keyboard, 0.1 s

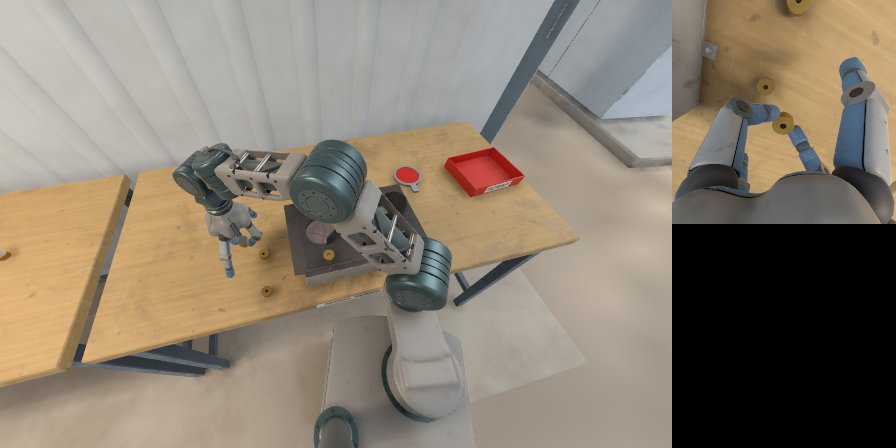R -269 599 353, 1 100 0, -99 1 12, 23, tips 0 -20 156, 98 0 156, 0 21 156, -98 0 156. Base. Head 7 55. Camera 686, 0 82 57, 100 0 0

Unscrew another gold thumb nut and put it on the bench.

> a16 f12 s10 x14
